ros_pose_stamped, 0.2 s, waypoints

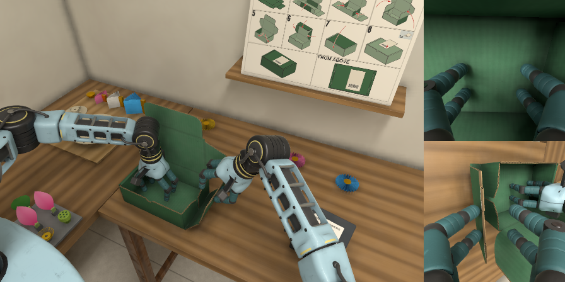R 482 -108 899, 2 58 -81, 2 81 58, 34, tips 18 -25 131, 19 25 131, -19 25 131, -19 -25 131. L 495 91 777, 0 0 -100, 1 100 0, 64, tips 19 40 131, 19 -41 132, -19 -40 132, -19 38 131. Base. Camera 24 -354 1509, 66 36 -66, 45 -89 -3
right_pose: {position: {x: 0.4819, y: -0.1083, z: 0.8987}, orientation: {x: 0.013, y: 0.952, z: 0.305, w: 0.006}}
right_gripper: {position: 0.0344}
right_thumb: {thumb_x: 0.0181, thumb_y: -0.0253, thumb_z: 0.1310}
right_index: {index_x: 0.0186, index_y: 0.0253, index_z: 0.1311}
right_middle: {middle_x: -0.0186, middle_y: 0.0253, middle_z: 0.1311}
right_ring: {ring_x: -0.0186, ring_y: -0.0251, ring_z: 0.1305}
left_pose: {position: {x: 0.4950, y: 0.0910, z: 0.7774}, orientation: {x: 0.006, y: 1.000, z: 0.000, w: 0.001}}
left_gripper: {position: 0.0639}
left_thumb: {thumb_x: 0.0186, thumb_y: 0.0396, thumb_z: 0.1315}
left_index: {index_x: 0.0186, index_y: -0.0405, index_z: 0.1315}
left_middle: {middle_x: -0.0186, middle_y: -0.0397, middle_z: 0.1315}
left_ring: {ring_x: -0.0186, ring_y: 0.0380, ring_z: 0.1314}
base: {forward: 0.0000, left: 0.0000, turn_left: 0.000}

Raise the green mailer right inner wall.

right_pose: {position: {x: 0.4830, y: -0.1438, z: 0.9054}, orientation: {x: 0.014, y: 0.968, z: 0.250, w: 0.003}}
right_gripper: {position: 0.0340}
right_thumb: {thumb_x: 0.0181, thumb_y: -0.0251, thumb_z: 0.1309}
right_index: {index_x: 0.0186, index_y: 0.0256, index_z: 0.1312}
right_middle: {middle_x: -0.0186, middle_y: 0.0259, middle_z: 0.1313}
right_ring: {ring_x: -0.0186, ring_y: -0.0244, ring_z: 0.1303}
left_pose: {position: {x: 0.4951, y: 0.0910, z: 0.7640}, orientation: {x: 0.007, y: 1.000, z: 0.001, w: 0.000}}
left_gripper: {position: 0.0453}
left_thumb: {thumb_x: 0.0186, thumb_y: 0.0296, thumb_z: 0.1300}
left_index: {index_x: 0.0186, index_y: -0.0250, index_z: 0.1295}
left_middle: {middle_x: -0.0186, middle_y: -0.0252, middle_z: 0.1295}
left_ring: {ring_x: -0.0186, ring_y: 0.0230, ring_z: 0.1294}
